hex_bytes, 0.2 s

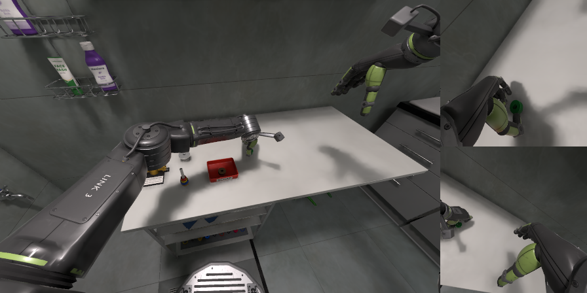R 352 186 376, 0 100 0, -2 0 100, 96, tips 15 -12 123, 21 106 124, 4 106 125, -13 107 122, -28 104 102. L 139 477 477, -1 100 0, -34 0 -94, 29, tips 16 -16 107, 16 -77 108, 6 -44 74, -10 -40 66, -21 -39 60. Camera 493, 0 69 72, 100 0 0

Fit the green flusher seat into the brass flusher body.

8067FE7FD8008008000008008008008008008008008008008008008008008008008037FD803800800800B26800800800800800800800800800800800800800800800
